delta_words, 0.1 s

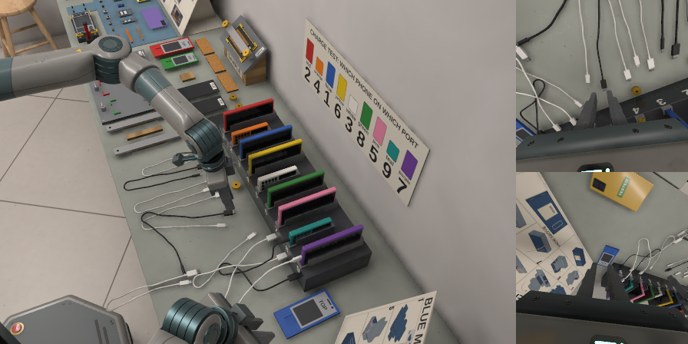R 6 912 383, 41 85 33, -62 0 78, 25. L -81 1055 812, 18 98 3, -14 0 99, 25. Base. Camera 1122, 0 75 66, 100 0 0

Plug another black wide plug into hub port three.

R right 0 L right 7 up 1 away 10 tipnear 1 ccw 1 tipleft 6 B500500500
